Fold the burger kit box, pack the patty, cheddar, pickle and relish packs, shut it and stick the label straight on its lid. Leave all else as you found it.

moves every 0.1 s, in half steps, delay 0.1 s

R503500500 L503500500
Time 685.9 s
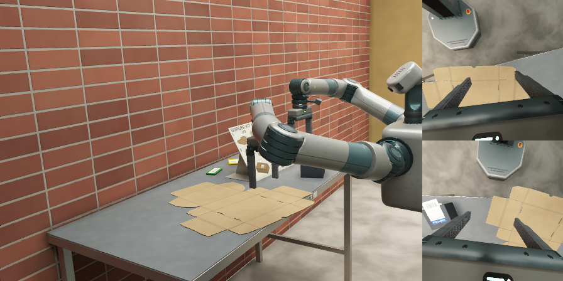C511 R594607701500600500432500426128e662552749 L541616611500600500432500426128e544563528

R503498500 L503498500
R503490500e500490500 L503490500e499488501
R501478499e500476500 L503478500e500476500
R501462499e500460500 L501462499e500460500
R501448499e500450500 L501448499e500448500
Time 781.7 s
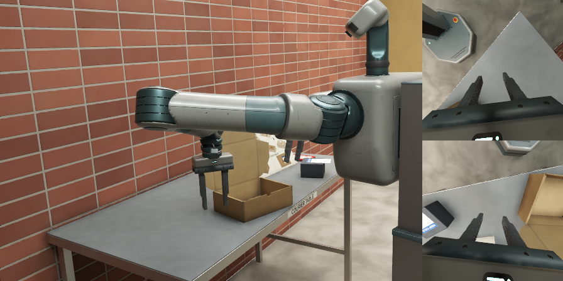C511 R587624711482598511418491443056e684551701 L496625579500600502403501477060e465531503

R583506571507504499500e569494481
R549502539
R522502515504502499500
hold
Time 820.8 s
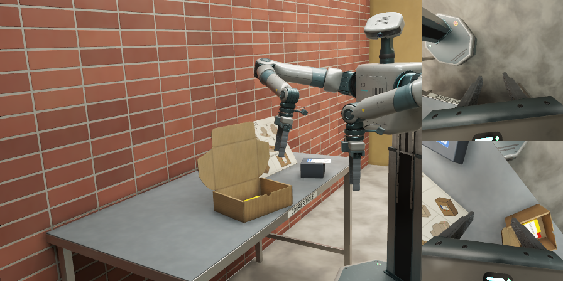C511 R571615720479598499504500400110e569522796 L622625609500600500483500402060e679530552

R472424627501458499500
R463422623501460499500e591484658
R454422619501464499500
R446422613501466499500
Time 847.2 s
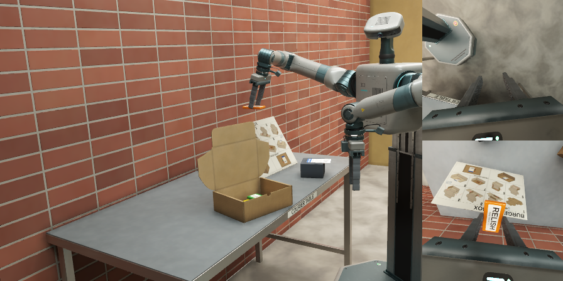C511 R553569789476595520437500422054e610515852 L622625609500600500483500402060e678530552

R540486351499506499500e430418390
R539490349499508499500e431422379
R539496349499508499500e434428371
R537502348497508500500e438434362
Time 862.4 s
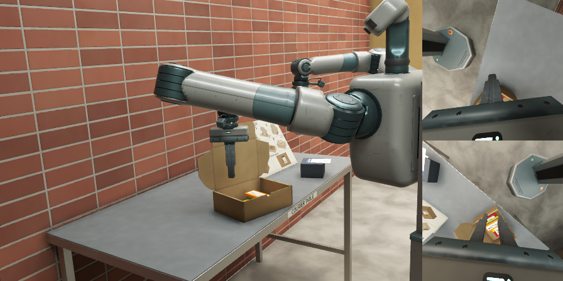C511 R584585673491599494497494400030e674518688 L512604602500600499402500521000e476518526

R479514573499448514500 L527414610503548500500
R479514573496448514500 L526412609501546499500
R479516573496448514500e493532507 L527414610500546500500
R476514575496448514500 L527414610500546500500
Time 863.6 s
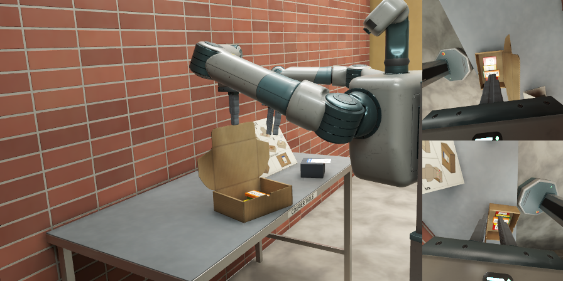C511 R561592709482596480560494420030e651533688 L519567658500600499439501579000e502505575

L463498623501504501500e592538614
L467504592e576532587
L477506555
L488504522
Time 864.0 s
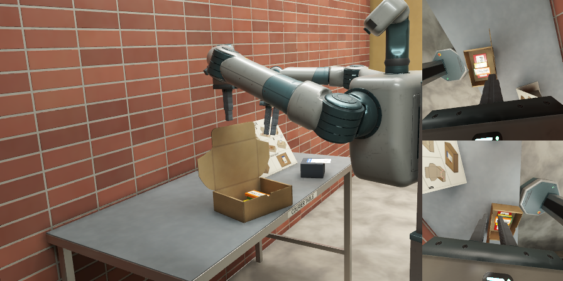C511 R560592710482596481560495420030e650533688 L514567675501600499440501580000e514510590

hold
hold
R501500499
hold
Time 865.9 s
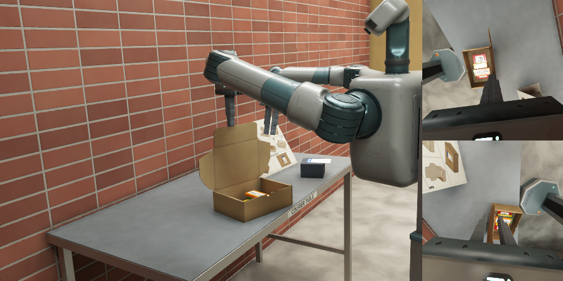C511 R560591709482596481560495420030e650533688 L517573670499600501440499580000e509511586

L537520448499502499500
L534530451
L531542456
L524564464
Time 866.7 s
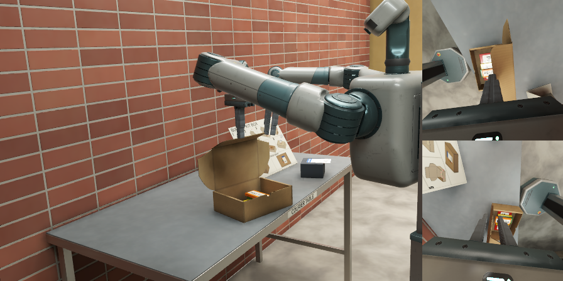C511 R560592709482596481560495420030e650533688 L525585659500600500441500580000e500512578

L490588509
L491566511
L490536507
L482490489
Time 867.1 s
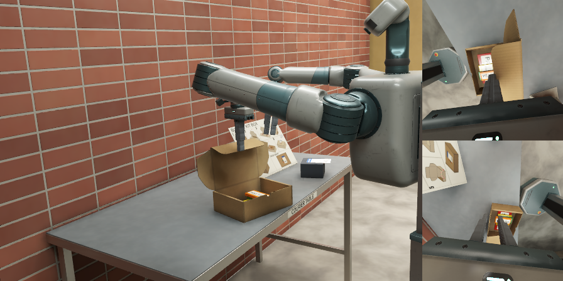C511 R560591709482596481560495420030e650533688 L524598660500600500441500581000e499520580

L469446472e486468470
L446420455e474454445
L425410444e468452432
L410414439e464460427
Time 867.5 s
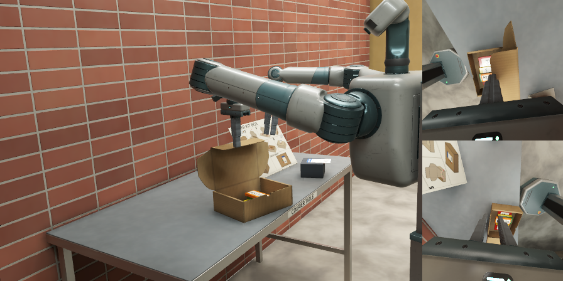C511 R560591709482596481560495420030e650533688 L519590657500600500441500580000e497516576

L400420437501500499500e461468422
L391442442507500493500
L384472446515500487500
L380508457522500480500
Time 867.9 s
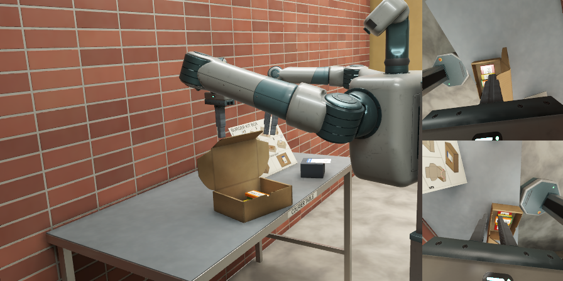C511 R560591709482596481560495420030e650533688 L502578647503600504441499580000e488512560

L382544471528500475500
L398576492527500476500e451580437
L422594509521500481500
L451576515
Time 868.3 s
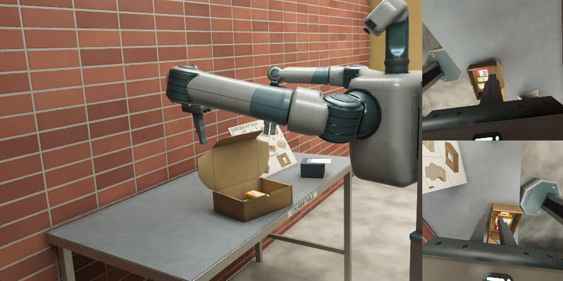C511 R560591709482597481560495420030e650532688 L487585644515598515440496580000e481520549

L475548512507500496500
hold
hold
hold
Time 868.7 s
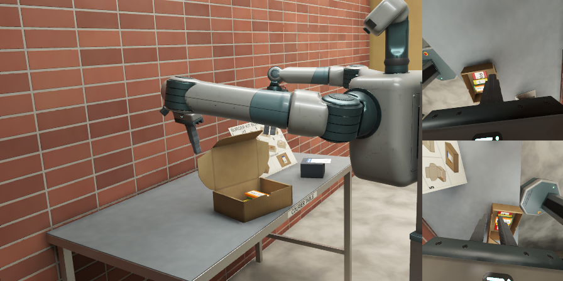C511 R560591709482596481560495420030e650532688 L482593646518596519440495580000e479527548

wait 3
L504500499
hold
hold
L503500500
hold
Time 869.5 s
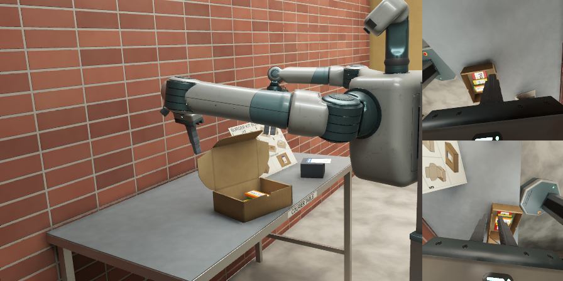C511 R560591709482596481560495420030e650532688 L482593646518597519440495580000e479527548

hold
hold
R498524491501500501500 L497516511492500494530
R495546486 L492530524485500489500
R492560485 L497548527485500489500
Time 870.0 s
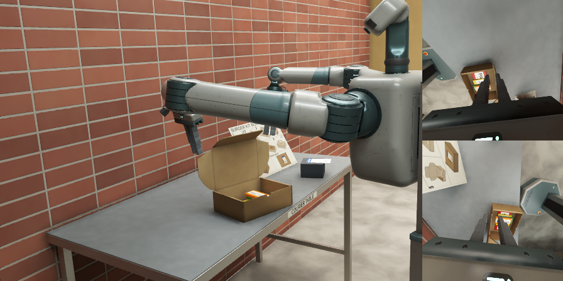C511 R560592709482597481560496420030e650533688 L482593647519597518440497580030e479527549

R492562488 L506556522
R491558487e494522500 L514560512
R491552484e492522500 L512556505
R495538488 L511542503
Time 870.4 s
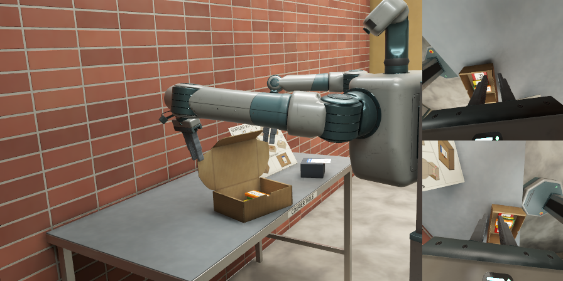C511 R558602707482596481560496420030e650537689 L482602650523597512440504580030e482532558

hold
hold
hold
hold
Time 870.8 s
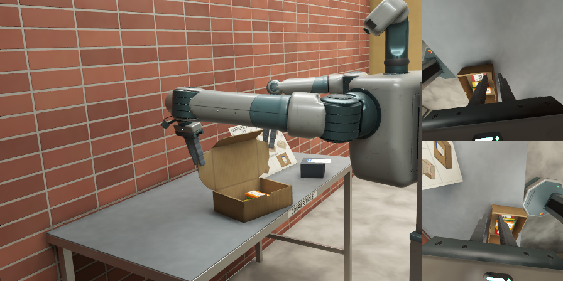C511 R558606706481596481560496420030e650539689 L483606651523597512440504580030e482535559

hold
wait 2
R501500499500500500470 L501500499500500500470
hold
hold
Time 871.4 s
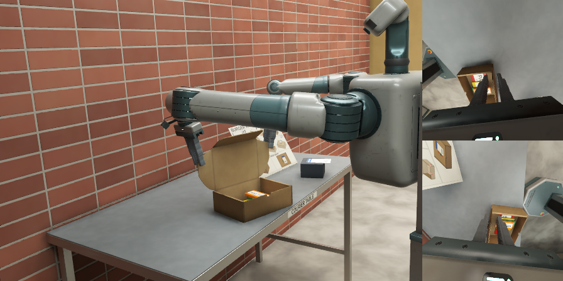C511 R558606706481596481560496420007e650539689 L483606651523597512440504580010e482535559

hold
R503502492501508501500 L507500493503492500500
R508502482503524500500 L513500488503476500500e489486473
R513502475504538502500 L521500481504462502500
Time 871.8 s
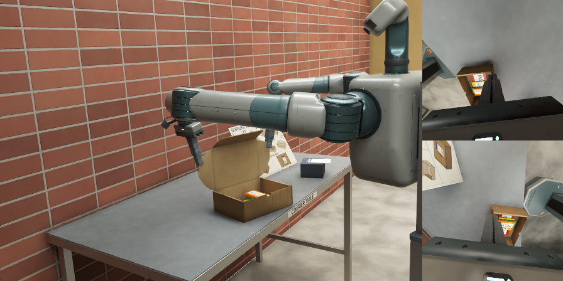C511 R558606706481597482558497419002e650539689 L483606651522597513439503579002e482535558

R514502468504546502500 L525502477504452502500
R514502465504550502500 L527502476504450502500
R512502465501552501500 L529502479503448500500
R509502465501552501500 L529502482503448500500
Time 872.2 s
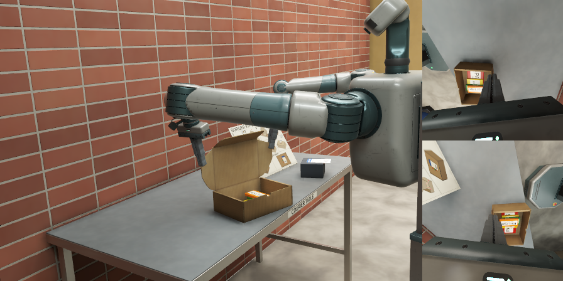C511 R560606702476597490537500407002e658538690 L486606647516597520422500562002e479532550

R505502466500554500500e518476500 L530502486500446500500
R503502468500554500500e510476499 L532500487500446500500e499474484
R500500467500554500500 L530500489499448499500e502472490
R500502467500552500500 L532502490500448500500
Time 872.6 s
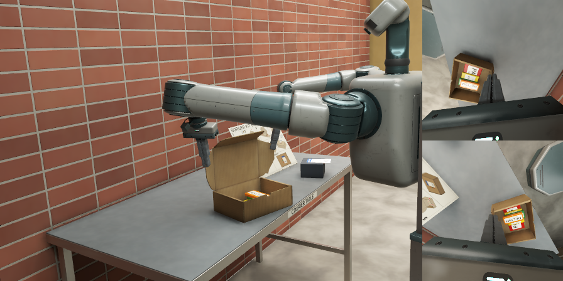C511 R561606698474597498510500400002e663535691 L490606645509597524407499537002e478529545

R499502466500552500500 L533502492501448499500
R497502467500552500500 L533502492501448499500
R495502467501552501500 L534502493503448500500
R493502466501552501500 L534502496503448500500
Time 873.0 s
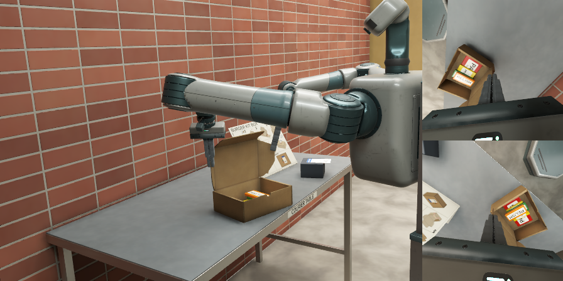C511 R561606693474596506482501402002e663532690 L495606644502596526401499510002e478525544

R493504466503554503500 L536504498503448500500e511474515
R493504466501552504500 L536504498506448500500
R493506466504552507500 L537506496507450502500
R493508466505552509500e469486493 L537508496510450502500
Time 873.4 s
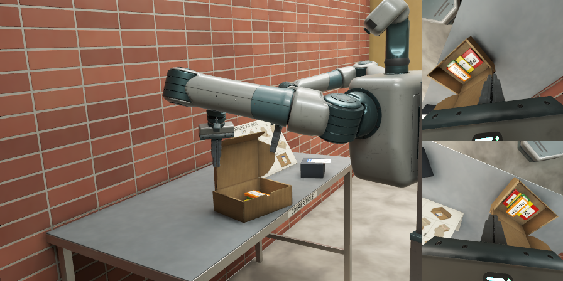C511 R560606688475596514455502411002e661530690 L500606643493596528402499482002e479521545

R492510464507552510500 L538510498512450505500
R492512464509550513500 L537512496515452505500
R493514463511548515500 L538514495517452507500
R498518462515544519500 L539520492521456508500
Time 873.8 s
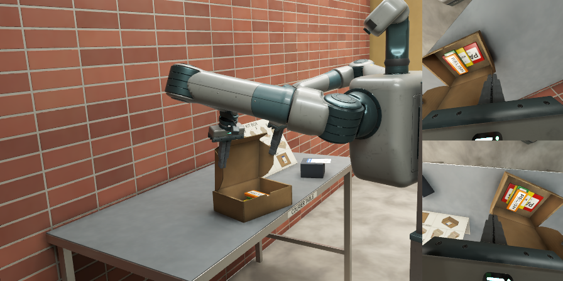C511 R559608683475593526433502426002e657528689 L505607643483593532410498456002e481519548

R502524460519540524500 L539524486526460511500
R508532461524532527500 L536532481533468516500
R515538460530522530500 L534540475537480520500
R520544463535512530500 L530546470538490525500e495562521
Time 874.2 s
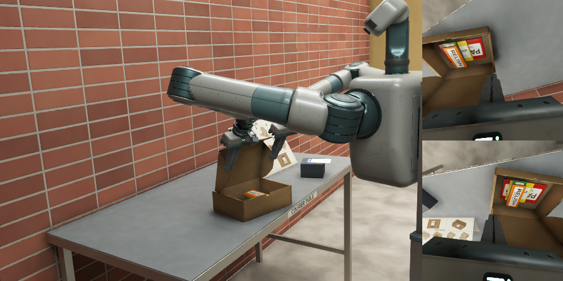C511 R559611677470586542419500442002e652531688 L510611641468586541421500439002e482521552

R523548466537506529500 L528550469540496526500e497578524
R521552467538502530500e463576495 L524554470538498527500e500592530
R521554470540500529500 L523558471540498529500e502606536
R518556473540500529500 L520558474540500529500
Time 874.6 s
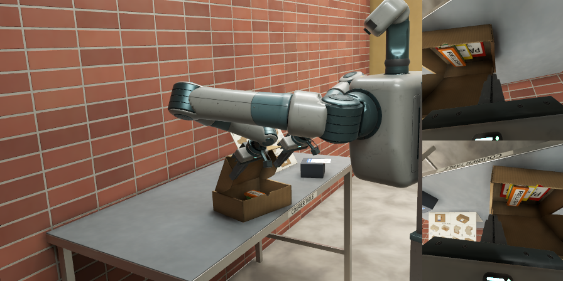C511 R563619672457567561417498444002e646544688 L515619636454566559422502437002e481537557

R518558475541498528500 L518560475540502529500e512644522
R514548479534498523500 L515552478533502524500e507634505
R511532485522498515500 L509536483e506596495
L506520489510500508500
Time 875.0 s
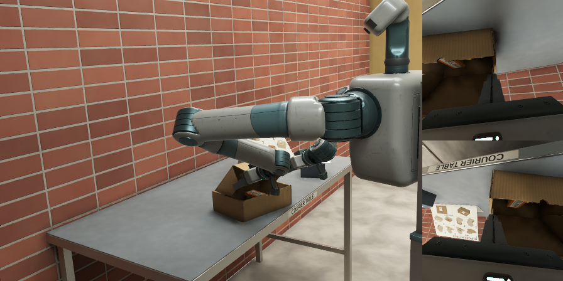C511 R565627669449549571418498442002e641556686 L517626634447548570421503438002e482553560

L503510494
hold
hold
hold
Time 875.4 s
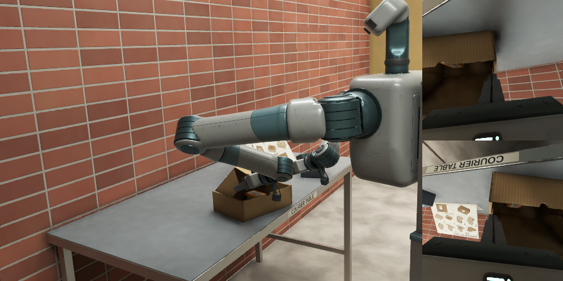C511 R565628669447546572419497442002e639560685 L517627633446545571421503438002e483559559

L501500499500500500500
hold
hold
hold
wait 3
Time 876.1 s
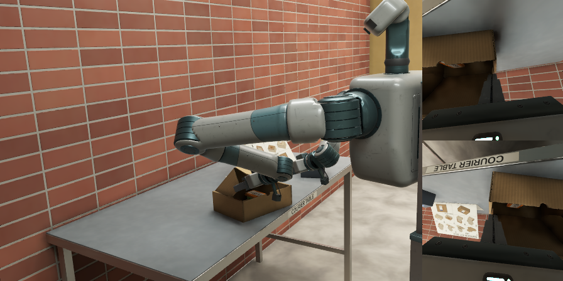C511 R565628669448546572419497442002e640559685 L517627633446545571421503438002e483559559

hold
L501500499500500500540
L501500499500500500540
L501500499500500500540
L501502499500500500533
hold
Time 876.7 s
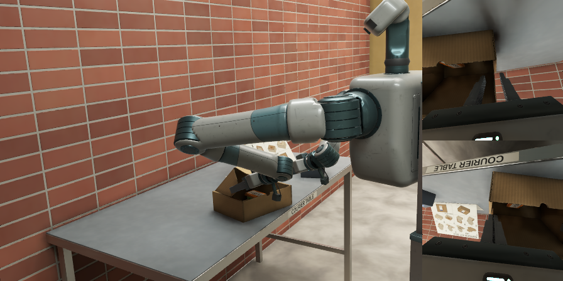C511 R565628669448546572419497442002e640559685 L517627633446545571421503438047e483559559

hold
L505498493
L520492474e498526486
L529484452e494536476
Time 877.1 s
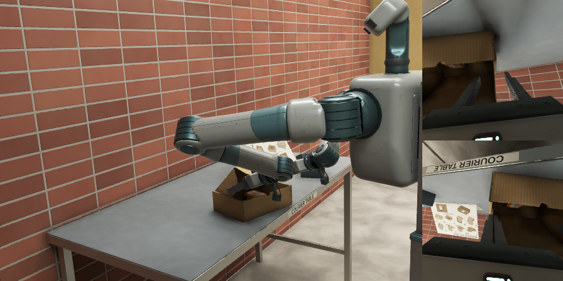C511 R565628669448546572419497442002e640559685 L517627633446545571421503438070e483559559

L510484434e482536444
L477486427499500501500e465524405
L441486429494506503500e450496359
L421484437490512504500e446472330
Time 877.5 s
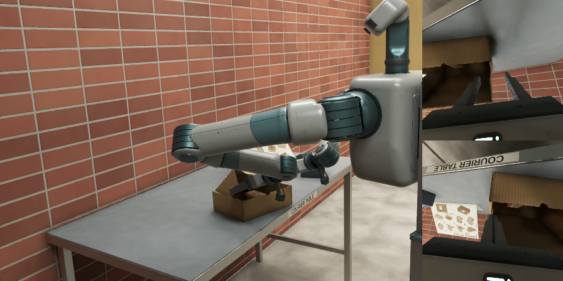C511 R565628669448546572419498442002e640559685 L517624622446546571421502439070e479564547

L423474454481522506500e453438335
L433466471474530507500e465410354
L455458486470536508500e479402384
L473456497468538507500e487414402
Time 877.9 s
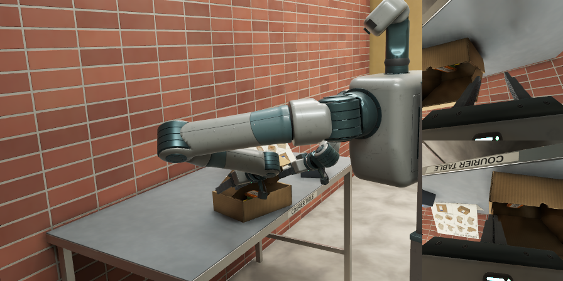C511 R565628669448546572418497442002e640559685 L506621617453551572415494448070e473557528

L489454502467538508500
L500454506467540508500
L507452507467540508500
L510452508467540508500
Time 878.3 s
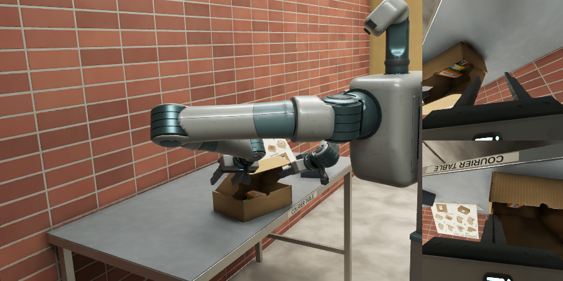C511 R565628669448546572418497442002e640559685 L504614617465562570407482469070e472543515

L510452508467538508500e507418483
L510452508467538508500e509422489
L510452508467538508500e513418499
L512452508466540510500e516416512
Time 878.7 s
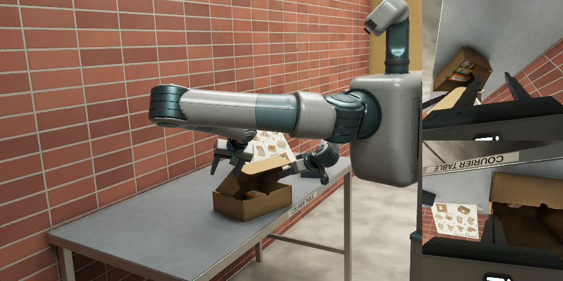C511 R565628669448546572418497442002e640559685 L505606619477574563404474495070e473528512

L515454511466540510500e515428519
L519458512466540510500e515436532
L525460515466538510500
L532464520466540510500
